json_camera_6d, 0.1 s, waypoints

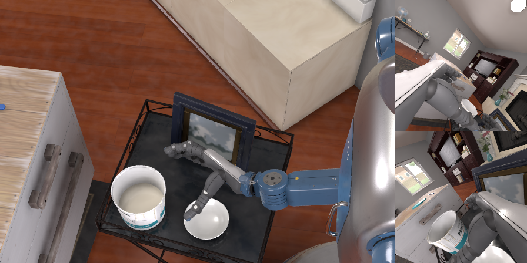R -58 142 1792, -88 42 22, -26 -82 52, 136, tips 22 -36 163, 30 169 163, 6 169 165, -18 170 159, -40 166 131. L -59 350 1460, 1 -74 67, 97 16 17, 136, tips 21 15 175, 30 -148 177, 6 -149 178, -18 -150 173, -40 -147 146. Camera 2186, -3 -53 -85
{"right": {"position": [-0.058, 0.142, 1.792], "rotation": [-0.394, -0.399, -0.828, -0.260, -0.816, 0.516], "gripper": 0.136, "thumb": [0.022, -0.036, 0.163], "index": [0.030, 0.169, 0.163], "middle": [0.006, 0.169, 0.165], "ring": [-0.018, 0.170, 0.159], "little": [-0.040, 0.166, 0.131]}, "left": {"position": [-0.059, 0.350, 1.460], "rotation": [0.237, -0.649, -0.723, 0.972, 0.165, 0.170], "gripper": 0.136, "thumb": [0.021, 0.015, 0.175], "index": [0.030, -0.148, 0.177], "middle": [0.006, -0.149, 0.178], "ring": [-0.018, -0.150, 0.173], "little": [-0.040, -0.147, 0.146]}}

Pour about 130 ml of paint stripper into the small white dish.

{"right": {"position": [-0.090, 0.155, 1.804], "rotation": [-0.394, -0.399, -0.828, -0.259, -0.816, 0.516], "gripper": 0.136, "thumb": [0.022, -0.036, 0.163], "index": [0.030, 0.168, 0.163], "middle": [0.005, 0.169, 0.164], "ring": [-0.018, 0.170, 0.159], "little": [-0.040, 0.167, 0.130]}, "left": {"position": [-0.058, 0.350, 1.461], "rotation": [0.238, -0.649, -0.723, 0.971, 0.166, 0.170], "gripper": 0.136, "thumb": [0.021, 0.015, 0.175], "index": [0.030, -0.148, 0.177], "middle": [0.006, -0.149, 0.178], "ring": [-0.018, -0.150, 0.173], "little": [-0.040, -0.147, 0.146]}}
